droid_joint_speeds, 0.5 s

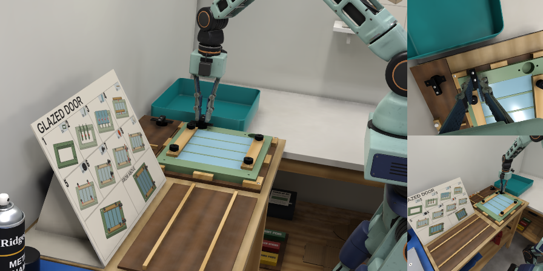R joints 10 47 -18 87 17 49 57, 554 -208 907, 0 0 -100, -100 0 0, 15. Torso joints 393. Base. Camera 198 1592 1534, 18 -92 -35, -97 -22 9

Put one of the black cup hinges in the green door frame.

[0.01, 0.04, 0.01, 0.00, 0.01, -0.04, -0.01, 0.94, 0.000, 0.000, 0.000, 0.000]
